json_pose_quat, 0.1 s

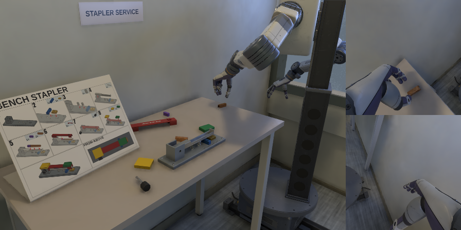R 101 -380 710, 0 0 -100, 97 26 0, 96, tips 15 -12 123, 21 106 124, 4 106 125, -13 107 122, -28 104 102. L 327 205 873, 0 1 -100, -88 48 1, 39, tips 15 -20 124, 23 -74 125, 6 -74 125, -10 -40 66, -22 -39 60. Base. Camera -40 1607 1339, 39 -84 -38, -91 -42 0
{"right": {"position": [0.101, -0.380, 0.710], "rotation": [0.000, -0.609, -0.793, -0.001], "gripper": 0.096, "thumb": [0.015, -0.012, 0.123], "index": [0.021, 0.106, 0.124], "middle": [0.004, 0.106, 0.125], "ring": [-0.013, 0.107, 0.122], "little": [-0.028, 0.104, 0.102]}, "left": {"position": [0.327, 0.205, 0.873], "rotation": [0.000, -0.508, 0.861, 0.004], "gripper": 0.039, "thumb": [0.015, -0.020, 0.124], "index": [0.023, -0.074, 0.125], "middle": [0.006, -0.074, 0.125], "ring": [-0.010, -0.040, 0.066], "little": [-0.022, -0.039, 0.060]}, "base": [0.000, 0.000, 0.000]}

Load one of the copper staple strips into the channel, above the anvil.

{"right": {"position": [0.100, -0.380, 0.710]}, "left": {"position": [0.326, 0.204, 0.861], "rotation": [0.001, -0.506, 0.863, 0.003], "index": [0.023, -0.075, 0.125], "middle": [0.006, -0.075, 0.125], "little": [-0.021, -0.039, 0.060]}}
